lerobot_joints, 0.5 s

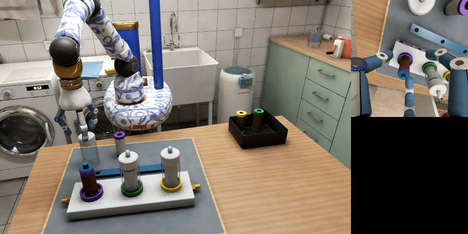R joints 40 30 35 87 -18 69 -84, 533 -132 1082, 0 -1 -100, 14 99 -1, 66, tips 0 -41 146, 36 20 146, -35 20 146. Torso joints 582. Base. Camera 1278 70 1507, -88 11 -47, 13 99 -2
{"j1.pos": 39.7, "j2.pos": 29.6, "j3.pos": 34.6, "j4.pos": 87.4, "j5.pos": -18.0, "j6.pos": 68.7, "j7.pos": -84.0, "grip.pos": 46, "thumb_x.pos": 0.0, "thumb_y.pos": -41.1, "thumb_z.pos": 146.1, "index_x.pos": 35.8, "index_y.pos": 20.1, "index_z.pos": 146.2, "middle_x.pos": -35.4, "middle_y.pos": 20.3, "middle_z.pos": 146.1, "t1.pos": 582.2, "forward.pos": 0.0, "left.pos": 0.0, "turn_left.pos": 0.0}

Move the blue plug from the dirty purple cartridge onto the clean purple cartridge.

{"j1.pos": 26.1, "j2.pos": 44.7, "j3.pos": 27.1, "j4.pos": 63.8, "j5.pos": -19.5, "j6.pos": 75.5, "j7.pos": -60.6, "grip.pos": 47, "thumb_x.pos": 0.0, "thumb_y.pos": -41.6, "thumb_z.pos": 146.1, "index_x.pos": 36.0, "index_y.pos": 20.3, "index_z.pos": 146.2, "middle_x.pos": -35.2, "middle_y.pos": 19.8, "middle_z.pos": 146.1, "t1.pos": 582.2, "forward.pos": -0.1, "left.pos": 0.0, "turn_left.pos": 0.0}
